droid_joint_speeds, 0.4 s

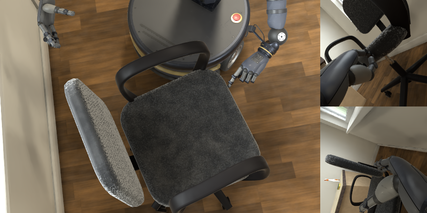R joints 14 24 4 123 -106 66 -97, 501 -126 767, 6 100 6, 92 -3 -39, 96, tips 15 -12 123, 21 106 124, 4 106 125, -13 107 122, -28 104 102. L joints -55 2 33 102 -43 44 52, 201 388 384, 63 1 -78, -77 15 -62, 0, tips 33 -78 95, 26 -108 122, 5 -40 64, -10 -38 59, -22 -37 55. Torso joints 357. Camera 880 701 2254, -22 -26 -94, -58 81 -9

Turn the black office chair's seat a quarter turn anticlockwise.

[0.00, 0.00, 0.00, 0.00, 0.00, 0.00, 0.00, 0.00, 0.000, 0.000, 0.000, 0.000, 0.000, 0.000, 0.000, 0.000, 0.000, 0.000, 0.000, 0.000, 0.000, 0.000, 0.000, -0.05, -0.01, -0.32, 0.17, -0.16, -0.07, 0.18, 1.00, 0.000, 0.000, 0.000, 0.005, 0.002, 0.001, 0.000, 0.000, 0.000, 0.000, 0.000, 0.000, 0.000, 0.000, 0.000, 0.000]
